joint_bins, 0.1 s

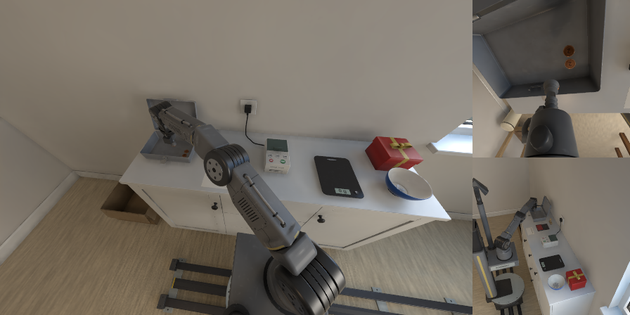R joints -43 64 23 34 -22 74 56, 508 535 85, 12 14 -98, 1 -99 -14, 0. Torso joints 377. Base. Head 8 50. Camera 16 162 628, 64 9 -77, 14 -99 0

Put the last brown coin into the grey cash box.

128 131 128 130 128 124 128 0 128 128 128 128 128 128
